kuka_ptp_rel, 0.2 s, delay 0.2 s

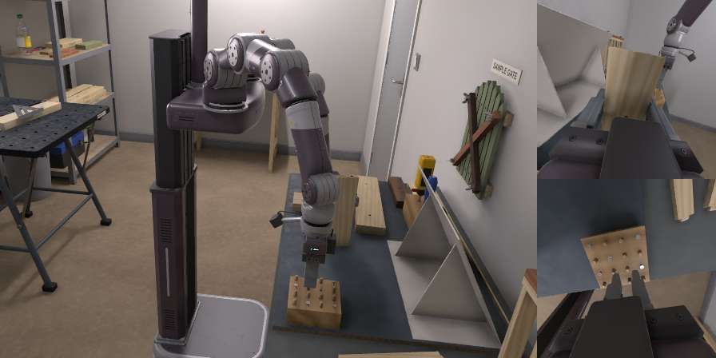R joints 56 67 14 66 0 33 -55, 332 -591 951, 0 0 -100, -1 -100 0, 21. L joints -39 87 22 59 -36 -81 7, 417 -273 997, 26 -97 1, -97 -26 0, 70. Torso joints 909. Base. Camera 281 -1456 1572, -6 91 -41, 99 9 6

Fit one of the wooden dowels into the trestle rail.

R: PTP_REL {A1 0.10, A2 2.53, A3 -0.30, A4 -2.07, A5 0.42, A6 -0.02, A7 -0.70}
L: PTP_REL {A1 0.04, A2 -0.04, A3 0.04, A4 0.06, A5 -0.03, A6 -0.08, A7 -0.03}
L: GRIP(59.3)
